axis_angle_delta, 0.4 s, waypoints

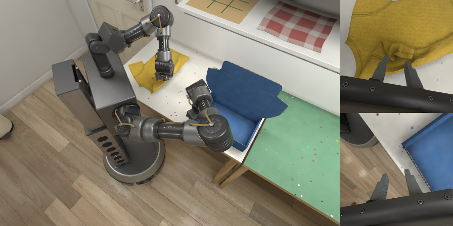R 401 -270 136, 0 0 -100, 98 17 0, 37. L 366 156 75, -1 56 -83, 100 2 0, 37. Base. Camera 84 -675 1060, 19 47 -86, 92 -39 -1

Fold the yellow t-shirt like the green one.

right position: 0.0 0.0 0.0
left position: -0.2 0.0 -3.0; rotation: 0.99 0.08 0.12 5.9; gripper: 3.7
base: 0.0 0.0 0.0
